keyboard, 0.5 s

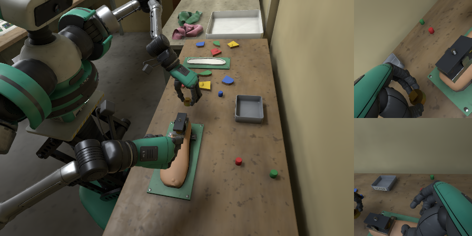R -70 434 363, 15 64 75, 98 0 -20, 21, tips 16 21 124, 16 71 125, 6 43 74, -10 40 65, -21 39 59. L -15 505 603, 0 100 1, -88 -1 48, 23, tips 16 -27 124, 24 -66 125, 6 -64 125, -10 -43 56, -22 -42 50. Base. Camera 595, -8 70 71, 99 11 0

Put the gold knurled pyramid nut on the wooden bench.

R> d16 f33 w70 z11 thumb -2 -23 5 index -2 24 6 middle 0 0 2 ring 0 0 2 little 0 -1 2 L> d5 f61 w15 e12 x15
